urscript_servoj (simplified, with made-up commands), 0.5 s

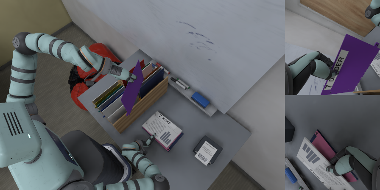R joints 64 48 -105 113 24 -93 -42, 480 -192 799, 100 2 -1, -1 -15 -99, 0, tips 12 31 104, 17 42 105, 2 42 104. L joints 133 52 -90 97 114 -52 25, 500 -39 1263, 40 -3 -92, -40 89 -21, 0, tips 13 -34 104, 18 -44 105, 4 -44 104. Torso joints 252. Base. Camera 308 -381 1872, 26 37 -89, 73 -68 -8
right: servoj([1.1225, 0.8369, -1.8333, 1.9679, 0.4147, -1.6198, -0.7264])
right: rq_move(255)
right: set_thumb([0.012, 0.031, 0.104])
right: set_index([0.017, 0.042, 0.105])
right: set_middle([0.002, 0.042, 0.104])
left: servoj([2.3209, 0.9160, -1.5640, 1.6989, 1.9903, -0.8989, 0.4411])
left: rq_move(255)
left: set_thumb([0.013, -0.034, 0.104])
left: set_index([0.018, -0.044, 0.105])
left: set_middle([0.004, -0.044, 0.104])
set_torso([0.252])
set_base([0.000, 0.000, 0.0000])

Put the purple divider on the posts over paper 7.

right: servoj([1.3239, 0.8424, -1.8116, 1.9008, 1.0514, -1.3604, -1.1253])
right: set_thumb([0.014, 0.061, 0.088])
right: set_index([0.015, 0.020, 0.093])
right: set_middle([0.004, 0.034, 0.099])
left: servoj([2.5105, 0.5338, -1.6672, 1.1667, 1.9181, -1.0053, 0.8623])
left: set_thumb([0.014, -0.050, 0.097])
left: set_index([0.017, -0.035, 0.101])
left: set_middle([0.004, -0.040, 0.102])
set_base([0.000, 0.000, -0.0003])
